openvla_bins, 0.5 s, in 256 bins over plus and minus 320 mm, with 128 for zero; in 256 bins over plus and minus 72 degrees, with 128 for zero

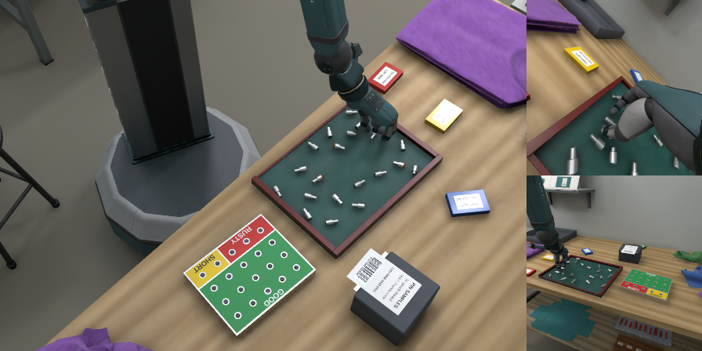R 252 -97 1373, 6 47 88, 82 48 -31, 15, tips 15 26 124, 15 68 126, 6 43 75. Camera 1133, -1 -54 -84

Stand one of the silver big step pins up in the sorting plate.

128 128 128 128 128 128 15 128 130 128 129 124 128 128 128 128
